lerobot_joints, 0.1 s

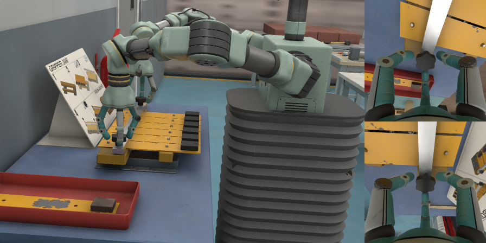R joints 108 26 -110 88 -102 95 -124, 542 -135 109, 0 0 -100, 89 -46 0, 53, tips 0 -35 146, 30 17 146, -30 17 147. L joints 116 44 -123 89 137 -92 110, 537 305 108, -1 0 -100, -71 -71 1, 53, tips 0 34 146, 30 -18 146, -30 -17 146. Torso joints 288. Base. Camera 315 1422 516, 4 -95 -30, -100 -6 5
{"right_j1.pos": 108.3, "right_j2.pos": 26.3, "right_j3.pos": -109.7, "right_j4.pos": 88.5, "right_j5.pos": -101.8, "right_j6.pos": 95.1, "right_j7.pos": -123.6, "right_grip.pos": 37, "right_thumb_x.pos": 0.0, "right_thumb_y.pos": -34.5, "right_thumb_z.pos": 146.5, "right_index_x.pos": 30.3, "right_index_y.pos": 16.9, "right_index_z.pos": 146.2, "right_middle_x.pos": -29.7, "right_middle_y.pos": 17.1, "right_middle_z.pos": 146.6, "left_j1.pos": 116.1, "left_j2.pos": 43.6, "left_j3.pos": -122.9, "left_j4.pos": 89.4, "left_j5.pos": 136.5, "left_j6.pos": -91.6, "left_j7.pos": 110.3, "left_grip.pos": 37, "left_thumb_x.pos": 0.0, "left_thumb_y.pos": 34.4, "left_thumb_z.pos": 146.0, "left_index_x.pos": 30.2, "left_index_y.pos": -17.6, "left_index_z.pos": 146.4, "left_middle_x.pos": -29.8, "left_middle_y.pos": -17.1, "left_middle_z.pos": 146.3, "t1.pos": 287.7, "forward.pos": 0.0, "left.pos": 0.0, "turn_left.pos": 0.0}

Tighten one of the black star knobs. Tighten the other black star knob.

{"right_j1.pos": 109.0, "right_j2.pos": 26.0, "right_j3.pos": -110.8, "right_j4.pos": 88.3, "right_j5.pos": -100.7, "right_j6.pos": 94.3, "right_j7.pos": -144.6, "right_grip.pos": 23, "right_thumb_x.pos": 0.0, "right_thumb_y.pos": -22.5, "right_thumb_z.pos": 146.5, "right_index_x.pos": 20.3, "right_index_y.pos": 11.9, "right_index_z.pos": 146.2, "right_middle_x.pos": -19.7, "right_middle_y.pos": 11.1, "right_middle_z.pos": 146.6, "left_j1.pos": 116.6, "left_j2.pos": 43.5, "left_j3.pos": -123.7, "left_j4.pos": 89.2, "left_j5.pos": 136.9, "left_j6.pos": -91.0, "left_j7.pos": 130.6, "left_grip.pos": 23, "left_thumb_x.pos": 0.0, "left_thumb_y.pos": 23.4, "left_thumb_z.pos": 146.0, "left_index_x.pos": 20.2, "left_index_y.pos": -11.6, "left_index_z.pos": 146.4, "left_middle_x.pos": -19.8, "left_middle_y.pos": -11.1, "left_middle_z.pos": 146.3, "t1.pos": 287.1, "forward.pos": 0.1, "left.pos": -0.1, "turn_left.pos": 0.0}
